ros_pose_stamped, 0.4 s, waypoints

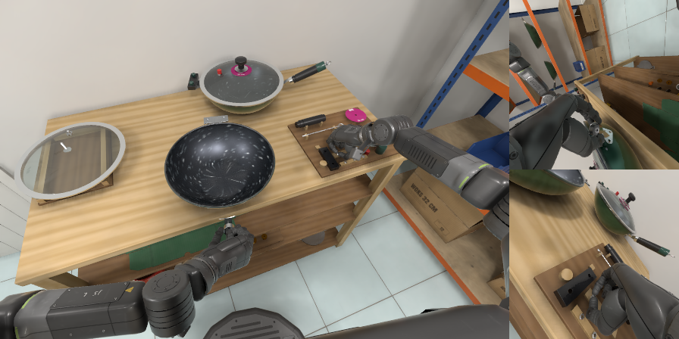R 555 -375 12, 9 -9 -99, 87 50 4, 0, tips 17 36 106, 19 54 107, 7 44 68, -10 41 61, -22 40 55. L 315 1 78, 89 -1 -46, 13 97 22, 18, tips 15 -27 124, 24 -59 125, 7 -63 125, -10 -43 56, -22 -42 51. Base. Head -10 52. Camera 65 -14 630, 60 -11 -79, -17 -98 0
right_pose: {position: {x: 0.5547, y: -0.3753, z: 0.0121}, orientation: {x: 0.501, y: 0.863, z: -0.015, w: 0.061}}
right_gripper: {position: 0.0000}
right_thumb: {thumb_x: 0.0172, thumb_y: 0.0357, thumb_z: 0.1061}
right_index: {index_x: 0.0189, index_y: 0.0539, index_z: 0.1073}
right_middle: {middle_x: 0.0066, middle_y: 0.0437, middle_z: 0.0683}
right_ring: {ring_x: -0.0098, ring_y: 0.0411, ring_z: 0.0605}
right_little: {little_x: -0.0216, little_y: 0.0401, little_z: 0.0548}
left_pose: {position: {x: 0.3145, y: 0.0006, z: 0.0783}, orientation: {x: 0.112, y: 0.847, z: 0.061, w: 0.516}}
left_gripper: {position: 0.0183}
left_thumb: {thumb_x: 0.0154, thumb_y: -0.0274, thumb_z: 0.1243}
left_index: {index_x: 0.0243, index_y: -0.0586, index_z: 0.1252}
left_middle: {middle_x: 0.0070, middle_y: -0.0628, middle_z: 0.1252}
left_ring: {ring_x: -0.0100, ring_y: -0.0430, ring_z: 0.0555}
left_little: {little_x: -0.0219, little_y: -0.0417, little_z: 0.0506}
base: {forward: 0.0000, left: 0.0000, turn_left: 0.000}
head: {pan: -0.174, tilt: 0.909}

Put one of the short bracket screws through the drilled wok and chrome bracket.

right_pose: {position: {x: 0.5548, y: -0.3754, z: 0.0507}, orientation: {x: 0.501, y: 0.863, z: -0.014, w: 0.061}}
right_thumb: {thumb_x: 0.0174, thumb_y: 0.0373, thumb_z: 0.1057}
right_index: {index_x: 0.0187, index_y: 0.0526, index_z: 0.1069}
right_middle: {middle_x: 0.0065, middle_y: 0.0436, middle_z: 0.0688}
right_ring: {ring_x: -0.0099, ring_y: 0.0412, ring_z: 0.0604}
right_little: {little_x: -0.0213, little_y: 0.0400, little_z: 0.0547}
left_pose: {position: {x: 0.3147, y: 0.0004, z: 0.0783}, orientation: {x: 0.112, y: 0.847, z: 0.062, w: 0.516}}
left_gripper: {position: 0.0029}
left_thumb: {thumb_x: 0.0157, thumb_y: -0.0518, thumb_z: 0.1152}
left_index: {index_x: 0.0227, index_y: -0.0507, index_z: 0.1219}
left_middle: {middle_x: 0.0057, middle_y: -0.0468, middle_z: 0.1173}
left_ring: {ring_x: -0.0102, ring_y: -0.0433, ring_z: 0.0560}
left_little: {little_x: -0.0215, little_y: -0.0417, little_z: 0.0507}
base: {forward: 0.0000, left: 0.0001, turn_left: 0.000}
